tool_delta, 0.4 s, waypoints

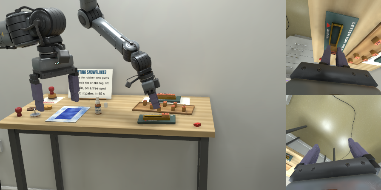R -235 240 772, 1 100 0, -71 1 -70, 94. L 49 429 1285, 31 95 -3, 10 0 100, 21. Base. Camera 507, -1 28 96, 100 3 0

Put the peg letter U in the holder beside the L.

R500500500500500500500 L501499504500500500479 B500500500
